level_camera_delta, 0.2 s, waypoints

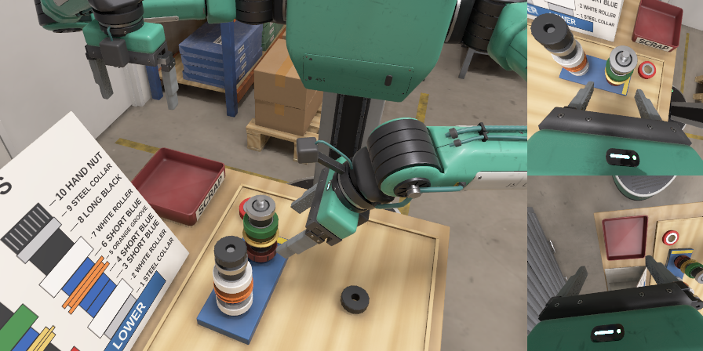R -207 396 608, 0 100 0, 96 0 -27, 110. L 45 496 409, -56 81 17, 28 -1 96, 78. Camera 613, 0 69 72, 100 0 0

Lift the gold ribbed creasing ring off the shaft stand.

R500500500500500500500 L487498508503499511500
